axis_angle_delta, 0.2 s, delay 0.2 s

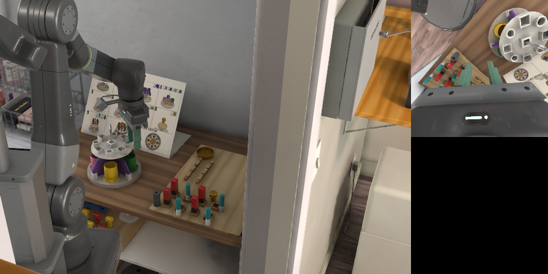R 396 -129 182, 0 0 -100, 83 55 0, 33. Base. Camera -1002 -455 1126, 84 7 -55, 9 -100 1

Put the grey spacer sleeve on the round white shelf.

position: -5.4 -5.6 -5.9; rotation: -0.02 0.00 -1.00 9.7
base: 0.0 0.0 0.0
